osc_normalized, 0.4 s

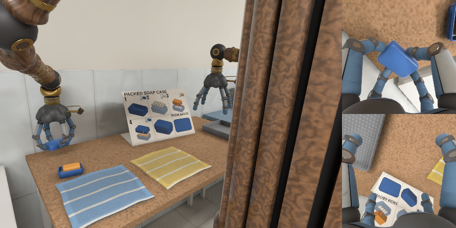R 631 -243 1031, 0 0 -100, 0 100 0, 195, tips 0 -110 179, 109 0 179, 0 109 179, -109 0 179. L 673 530 895, 1 1 -100, -80 -61 -1, 52, tips 0 35 178, 52 0 178, 0 -37 178, -52 0 178. Base. Camera -315 385 1292, 89 -36 -27, -36 -93 4

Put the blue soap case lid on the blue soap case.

[0.000, 0.000, 0.000, 0.000, 0.000, 0.000, -1.00, 0.000, 0.000, 0.000, 0.000, 0.000, 0.000, 0.000, 0.000, 0.000, 0.000, 0.000, 0.000, -0.334, -0.092, 0.076, -0.001, 0.000, -0.318, 0.62, 0.000, 0.000, 0.000, 0.000, 0.000, 0.000, 0.000, 0.000, 0.000, 0.000, 0.000, 0.000, 0.000, 0.000, 0.000]
